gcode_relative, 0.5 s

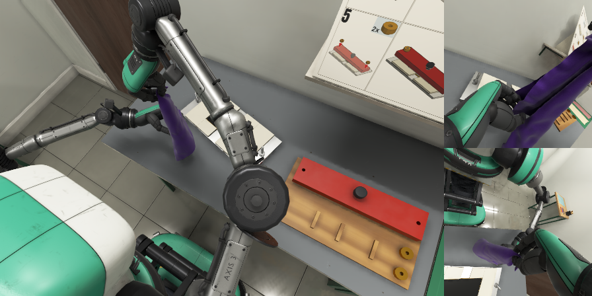R 476 123 309, 31 2 -95, -75 62 -23, 0, tips 16 43 123, 21 55 125, 4 52 125, -12 48 122, -28 51 109. L 488 131 117, -8 -95 -30, -100 9 0, 13, tips 15 -32 124, 21 -61 125, 4 -59 125, -13 -61 121, -28 -61 109. Base. Camera 250 -245 783, 33 31 -89, 52 -85 -10

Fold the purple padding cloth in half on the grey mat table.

T2 G91 G1 X0.0 Y0.0 Z0.0 A0.0 B0.0 C0.0 S0.0
T2 M100 (thumb) -0.1 -5.8 0.0
T2 M100 (index) 0.0 6.2 0.1
T2 M100 (middle) 0.0 9.1 0.1
T2 M100 (ring) 0.0 8.1 0.1
T2 M100 (little) 0.6 9.3 0.1
